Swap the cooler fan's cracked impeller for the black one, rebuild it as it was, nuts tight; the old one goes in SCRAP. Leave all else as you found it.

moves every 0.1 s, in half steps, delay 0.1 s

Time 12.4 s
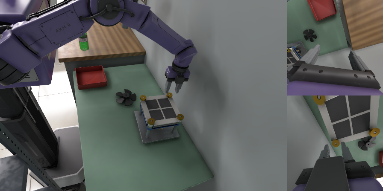C545 R549633388500600500401500487040e478539367 L488592469500600500517500599094e412503473

R494550501
R497548500
R498534499
R500518500
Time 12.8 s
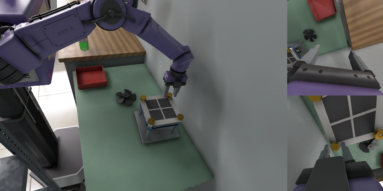C545 R549640388500600500401500487040e479543367 L489592469500600500517500599094e412503473

hold
R500500500500500500460
hold
hold
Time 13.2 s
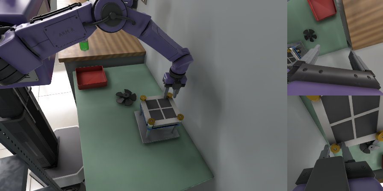C545 R549642388500600500401500487040e479544367 L488592469500600500517500599094e412503473

hold
R500500500502492501500
R500500500500456500500
R500500500500414500500
R500500500499380502500
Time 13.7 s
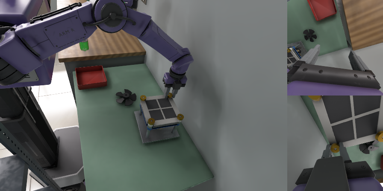C545 R549642388500600500402500482029e480544367 L488592469500600500517500599094e412503473

R500500500499366502500
R498500499499362502500
R498500499499362502500
R498500499499362502500
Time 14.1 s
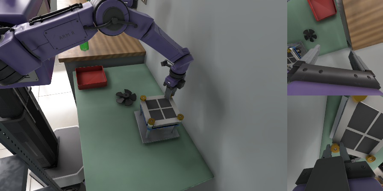C545 R549642389500600500437500422029e481544363 L488592469500600500517500599094e412503473

R498500499499362502500
R498500499499362502500
R498500499499362502500
R498500499499362502500
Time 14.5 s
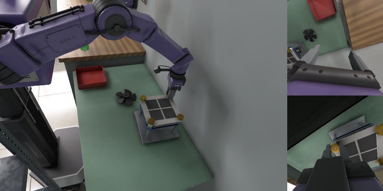C545 R549642389500600500510500400029e483543358 L489592469500600500517500599094e412503473

R498500499499362502500
R498500499500360500500
R498500499500360500500
R500500497500360500500
